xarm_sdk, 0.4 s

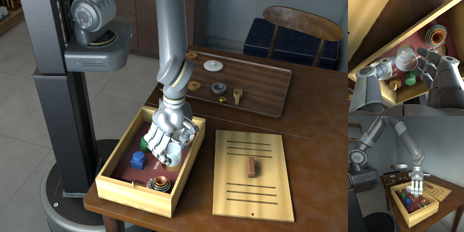R 337 -383 98, -2 -1 -100, -80 -60 3, 54, tips 0 -39 177, 30 35 178, 0 39 179, -30 35 178. Base. Camera 357 -1231 936, -1 77 -64, 100 2 1
arm.set_servo_cartesian([336.7, -383.3, 98.0, 178.4, 0.2, -53.1])
arm.set_gripper_position(304)
arm.move_thumb(0.0, -38.9, 176.5)
arm.move_index(30.3, 35.3, 177.9)
arm.move_middle(0.0, 38.9, 178.6)
arm.move_ring(-30.3, 34.5, 177.6)
base.move(0.0, 0.0, 0.0)

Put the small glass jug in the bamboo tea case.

arm.set_servo_cartesian([336.6, -383.2, 91.4, 178.3, -0.1, -53.2])
arm.set_gripper_position(218)
arm.move_thumb(0.0, -36.9, 176.1)
arm.move_index(30.3, 34.7, 177.9)
arm.move_middle(0.0, 35.3, 178.2)
arm.move_ring(-30.3, 34.6, 177.5)
base.move(-0.1, 0.0, 0.0)
